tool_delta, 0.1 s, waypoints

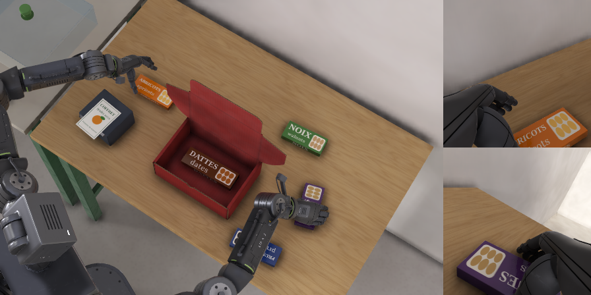R 283 1889 667, 17 91 37, 96 -7 -28, 81, tips 13 -8 104, 18 87 105, 3 87 105, -10 87 102, -23 86 87. L -207 1830 1052, 38 91 -18, -55 6 -83, 81, tips 13 8 104, 18 -87 105, 3 -87 106, -10 -88 103, -23 -85 87. Base. Camera 1905, 1 91 41, 100 -1 0

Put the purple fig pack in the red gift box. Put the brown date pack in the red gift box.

R500501499500501500500t500501500i500499500m500499500r500499500l500499500 L500499504500499500500t500500501i500501500m500500500l500499499 B500500500
